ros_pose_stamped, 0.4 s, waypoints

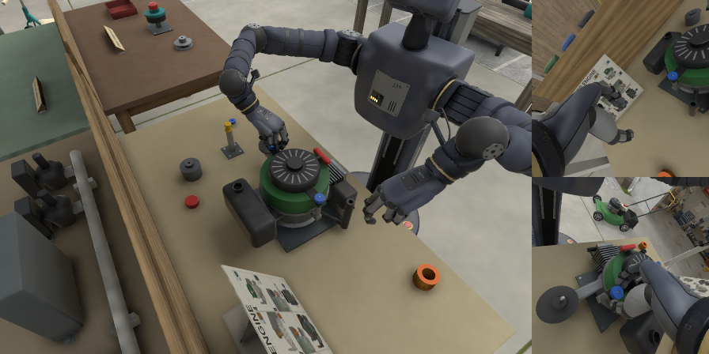R 500 -116 961, 0 0 -100, -45 89 0, 32, tips 15 23 124, 23 70 125, 6 71 125, -10 40 66, -22 39 59. L 521 300 1073, 0 0 -100, -91 42 0, 58, tips 15 -10 125, 24 -83 126, 6 -83 125, -10 -40 66, -22 -39 60. Base. Camera 932 450 1639, -37 -53 -76, -78 62 -4
right_pose: {position: {x: 0.5000, y: -0.1159, z: 0.9611}, orientation: {x: -0.233, y: 0.972, z: 0.001, w: 0.001}}
right_gripper: {position: 0.0320}
right_thumb: {thumb_x: 0.0147, thumb_y: 0.0234, thumb_z: 0.1239}
right_index: {index_x: 0.0232, index_y: 0.0701, index_z: 0.1247}
right_middle: {middle_x: 0.0060, middle_y: 0.0706, middle_z: 0.1251}
right_ring: {ring_x: -0.0097, ring_y: 0.0403, ring_z: 0.0661}
right_little: {little_x: -0.0216, little_y: 0.0394, little_z: 0.0593}
left_pose: {position: {x: 0.5207, y: 0.2997, z: 1.0726}, orientation: {x: -0.538, y: 0.843, z: -0.001, w: 0.002}}
left_gripper: {position: 0.0577}
left_thumb: {thumb_x: 0.0152, thumb_y: -0.0104, thumb_z: 0.1246}
left_index: {index_x: 0.0239, index_y: -0.0830, index_z: 0.1255}
left_middle: {middle_x: 0.0061, middle_y: -0.0832, middle_z: 0.1253}
left_ring: {ring_x: -0.0102, ring_y: -0.0403, ring_z: 0.0657}
left_little: {little_x: -0.0218, little_y: -0.0388, little_z: 0.0598}
base: {forward: 0.0000, left: 0.0000, turn_left: 0.000}

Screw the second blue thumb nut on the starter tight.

right_pose: {position: {x: 0.5004, y: -0.1151, z: 0.9585}, orientation: {x: -0.561, y: 0.828, z: 0.001, w: 0.002}}
right_gripper: {position: 0.0227}
right_thumb: {thumb_x: 0.0147, thumb_y: 0.0274, thumb_z: 0.1239}
right_index: {index_x: 0.0242, index_y: 0.0621, index_z: 0.1247}
right_middle: {middle_x: 0.0060, middle_y: 0.0656, middle_z: 0.1251}
right_ring: {ring_x: -0.0097, ring_y: 0.0399, ring_z: 0.0657}
right_little: {little_x: -0.0214, little_y: 0.0394, little_z: 0.0593}
left_pose: {position: {x: 0.5206, y: 0.2999, z: 1.0725}, orientation: {x: -0.538, y: 0.843, z: -0.001, w: 0.001}}
left_thumb: {thumb_x: 0.0152, thumb_y: -0.0105, thumb_z: 0.1246}
left_index: {index_x: 0.0239, index_y: -0.0829, index_z: 0.1255}
left_middle: {middle_x: 0.0061, middle_y: -0.0842, middle_z: 0.1253}
left_ring: {ring_x: -0.0102, ring_y: -0.0402, ring_z: 0.0656}
left_little: {little_x: -0.0215, little_y: -0.0388, little_z: 0.0599}
